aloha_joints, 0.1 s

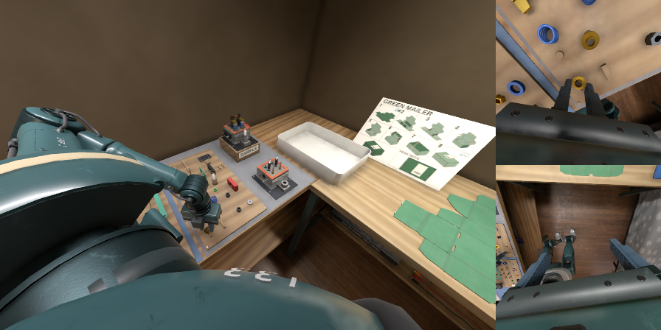R joints -13 132 40 97 -46 102 -148, 367 -310 493, 0 0 -100, 0 -100 0, 110. L joints 85 87 -131 134 -126 60 87, 229 338 31, 0 1 -100, 50 -87 -1, 25. Torso joints 473. Base. Head 38 42. Camera 95 51 578, 58 46 -67, 62 -79 0
[1.481, 1.522, -2.278, 2.339, -2.196, 1.045, 1.517, 0.23, -0.227, 2.298, 0.696, 1.700, -0.802, 1.780, -2.580, 1.00, 0.473, 0.000, 0.000, 0.000, 0.664, 0.734]

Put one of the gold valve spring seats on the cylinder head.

[1.459, 1.498, -2.287, 2.318, -2.218, 1.016, 1.538, 0.23, -0.226, 2.298, 0.696, 1.700, -0.802, 1.781, -2.580, 1.00, 0.473, 0.000, 0.000, 0.000, 0.662, 0.733]
